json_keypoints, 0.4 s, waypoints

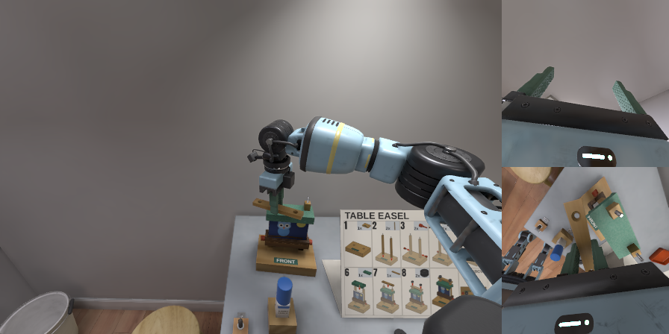R 528 -302 277, -5 -4 -100, 58 -82 0, 23. L 579 284 776, 93 -37 -4, 26 70 -66, 110. Base. Camera 120 -37 655, 81 -36 -46, -41 -91 0
{"right": {"points": [534.3, -296.9, 397.1, 516.2, -284.2, 277.3, 540.8, -318.9, 277.4]}, "left": {"points": [468.1, 328.9, 780.4, 596.0, 329.8, 732.9, 562.7, 238.5, 819.3]}, "base": [0.0, 0.0, 0.000]}

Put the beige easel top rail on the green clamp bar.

{"right": {"points": [560.7, -369.2, 417.9, 552.4, -364.1, 297.9, 569.3, -374.8, 298.0]}, "left": {"points": [468.2, 328.6, 780.9, 596.1, 329.6, 733.4, 562.8, 238.3, 819.8]}}
